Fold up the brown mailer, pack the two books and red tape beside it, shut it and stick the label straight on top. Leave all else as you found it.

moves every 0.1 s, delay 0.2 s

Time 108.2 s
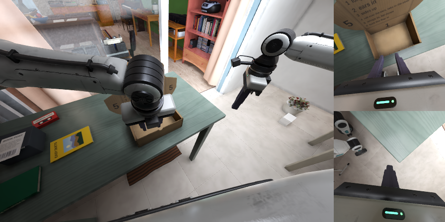C549 R580598340500600500540500592000e626532280 L486593312492595530596499528042e417519287 E488549

L448504488496515501500
L449504488495516502500
L451504489495516502500e453506463
L450504489496515502500e455506458
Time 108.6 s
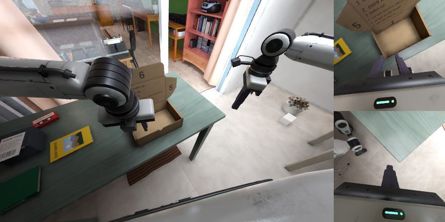C549 R580598340500600500540500592000e626532280 L472594309495596528599501513042e401521279 E488549

L449503488496515502500e459509455
L449504488496516502500e465510453
L449504491496516502500e471509453
L449503494496516502540
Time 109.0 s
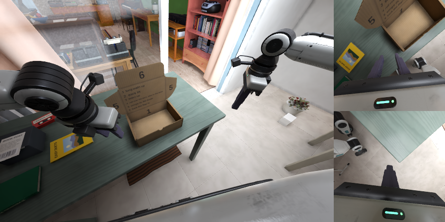C549 R580598340500600500540500592000e626532280 L450596304499597522599503489042e381525261 E488549

L448502499495516502540
L448501503495516503540
L449500508496517503540
L450500511496517502540
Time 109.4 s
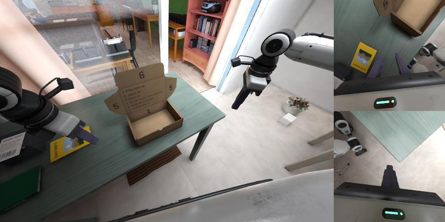C549 R580598340500600500540500592000e626532280 L424598302502599515592504462065e368531238 E488549

L450501513496516502540
L452503515496516503540
L458511513496517503531e502500507
L466521511496518503500e502501508
